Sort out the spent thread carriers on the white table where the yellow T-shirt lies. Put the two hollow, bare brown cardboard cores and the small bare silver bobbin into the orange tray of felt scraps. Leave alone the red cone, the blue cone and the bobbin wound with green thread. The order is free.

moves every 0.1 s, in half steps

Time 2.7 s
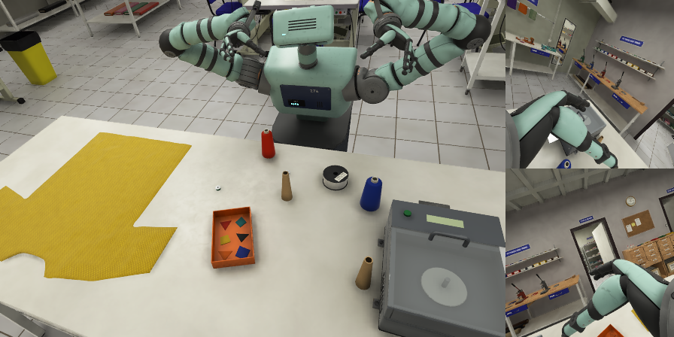C542 R489580444551527419423473442081t513490603i518589604m503590605e422596524 L568585423436533431425491566081t513510603i518411604m503411605e646596477

R500498502 L500498502
Lm500501500
Li498500500m500516499
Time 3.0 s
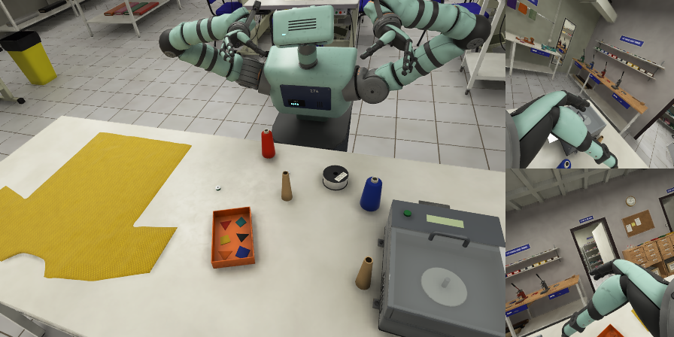C542 R489580444551527419423473442081t513490603i518589604m503590605e422596524 L568585423436533431425491566081t513510603i518411604m503411605e646596477

R502496504 L502496504i496500500m500537488
Li496500500m501547468
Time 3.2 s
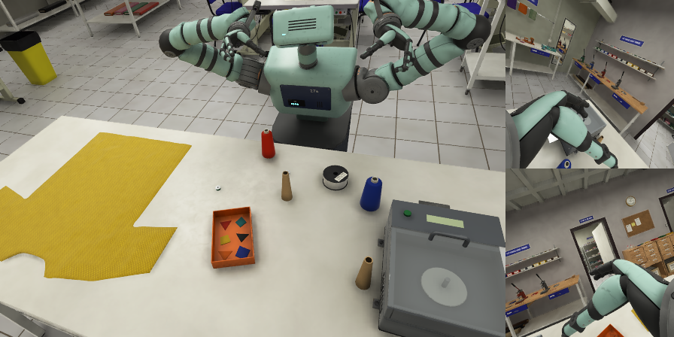C542 R489580444551527419423473442081t513490603i518589604m503590605e422596524 L568585423436533431425491565073t513510603i515411604m503438599e646596477

Li497500500m502536463
Lm501516473
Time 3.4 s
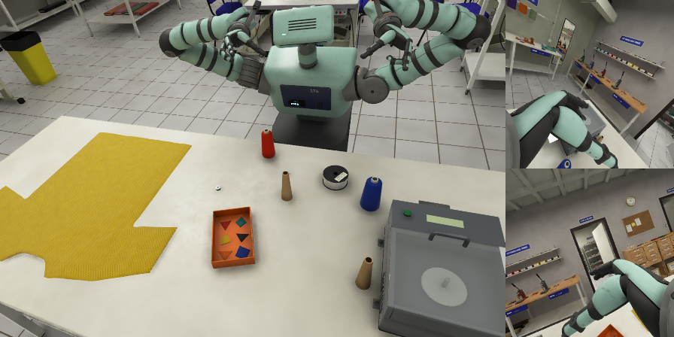C542 R489580444551527419423473442081t513490603i518589604m503590605e422596524 L568585423436533431425491566061t513510603i513411604m505462572e646596477

Lm501504488
Lm500501494
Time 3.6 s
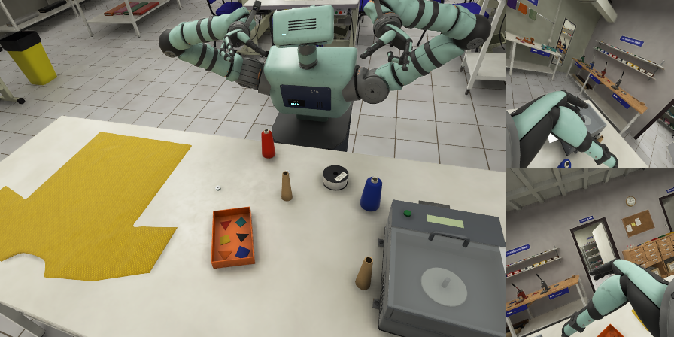C542 R489580444551527419423473442081t513490603i518589604m503590605e422596524 L568585423436533431425491566061t513510603i513411604m505463566e646596477

Lm500500496
L502498502m500500497
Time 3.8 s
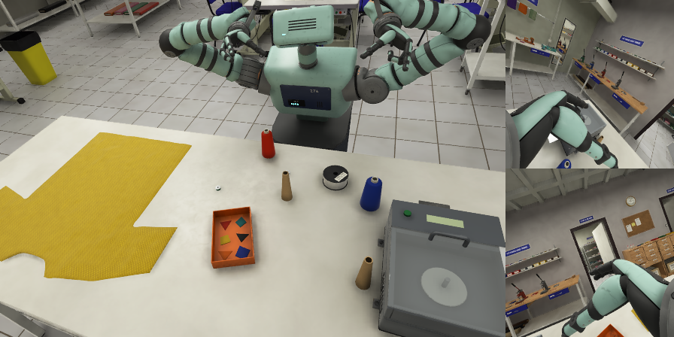C542 R489580444551527419423473442081t513490603i518589604m503590605e422596524 L568585423436533431425491566061t513511603i513411604m505463563e646596477

L506500497
L515504492
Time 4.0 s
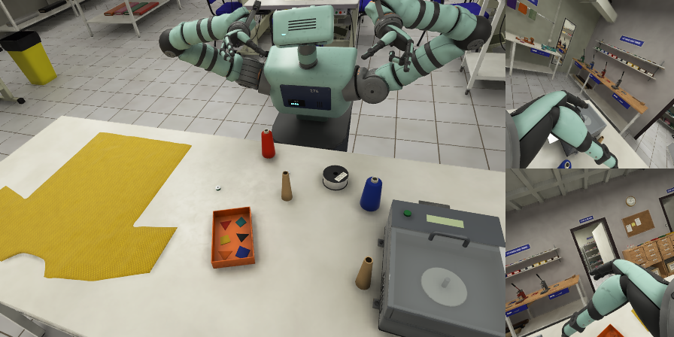C542 R489580444551527419423473442081t513490603i518589604m503590605e422596524 L569585422436533431425491566061t513511603i513411604m505463563e646597477

L524510485502500498500e514516498
L531516477504502496500e518522500
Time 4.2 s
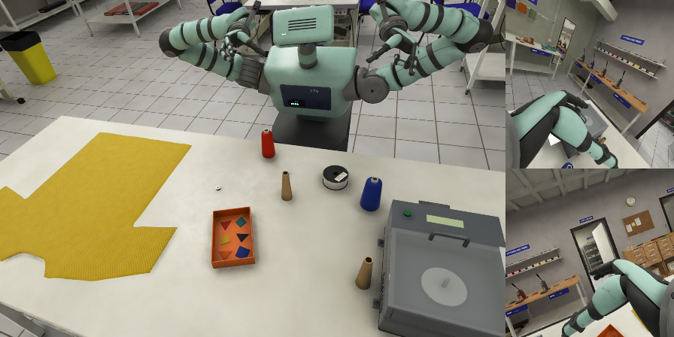C542 R489580444551527419423473442081t513490603i518589604m503590605e422595524 L572587420436534432425491566061t513511603i513411604m505463562e648599476

L531524471506504497500e523532493
L530536467508506497500e522540484
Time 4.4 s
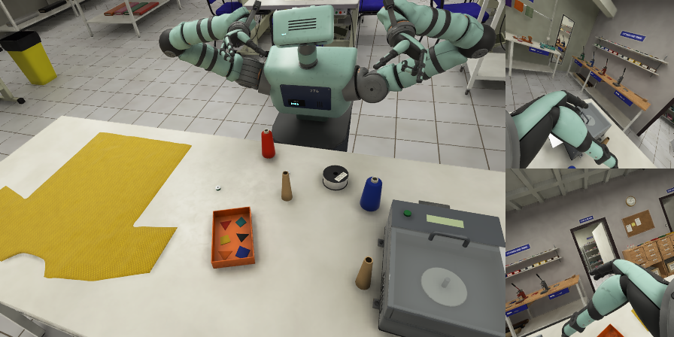C542 R489580444551527419423473442081t513490603i518589604m503590605e422596524 L576591416435537434427490567061t513511603i513411604m505463562e651602476

L524546464509508495500e522546480
L512556463511514493500e517550472
